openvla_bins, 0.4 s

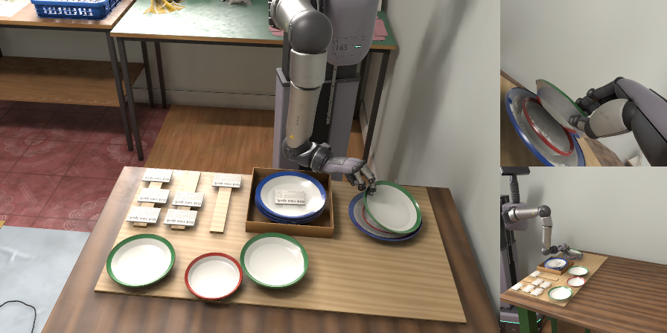R 279 56 1088, 59 80 9, 56 -32 -77, 0, tips 13 34 103, 20 46 105, 5 45 105, -8 35 48. Base. Camera 796, 1 -78 -62

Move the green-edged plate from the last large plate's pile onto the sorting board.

138 127 95 119 153 133 0 127 126 129 127 127 128 128 127 127 128 129 128 128 128 128
